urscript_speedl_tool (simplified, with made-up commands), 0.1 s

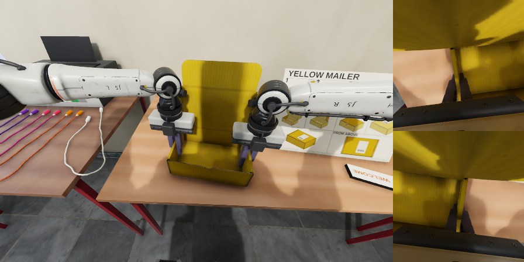R 169 399 268, 0 100 1, 98 0 -18, 9. L -72 386 312, 0 100 0, 98 0 -18, 9. Base. Camera 414, 0 67 74, 100 0 0

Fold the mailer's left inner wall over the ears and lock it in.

right: speedl(in_tool([0.000, 0.000, 0.000, 0.00, 0.00, 0.00]), a=5)
right: rq_move(246)
left: speedl(in_tool([0.000, 0.001, 0.037, 0.00, 0.00, 0.00]), a=5)
left: rq_move(243)
set_base([0.000, 0.000, 0.00])
